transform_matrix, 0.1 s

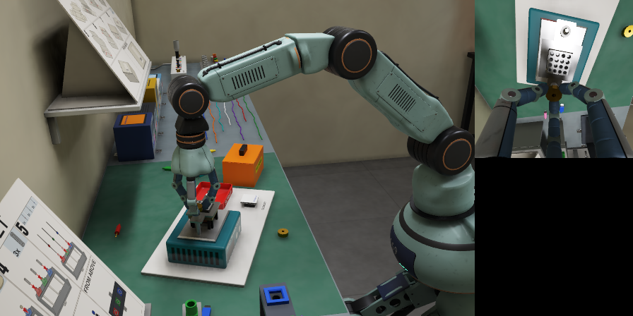R 573 104 951, 1 0 -100, -77 63 -1, 20, tips 0 -18 146, 16 9 146, -15 9 146. Base. Camera 558 987 1469, -8 -90 -42, -99 11 -4
matrix: -0.634 -0.773 0.008 0.573 -0.773 0.634 0.000 0.104 -0.005 -0.007 -1.000 0.951; gripper: 0.020; thumb: 0.000 -0.018 0.146; index: 0.016 0.009 0.146; middle: -0.015 0.009 0.146
base: 0.000 0.000 0.000

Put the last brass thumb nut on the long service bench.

matrix: -0.635 -0.773 0.006 0.573 -0.773 0.635 0.000 0.104 -0.004 -0.005 -1.000 0.953; gripper: 0.005; thumb: 0.000 0.000 0.136; index: -0.007 -0.006 0.131; middle: 0.009 -0.003 0.131
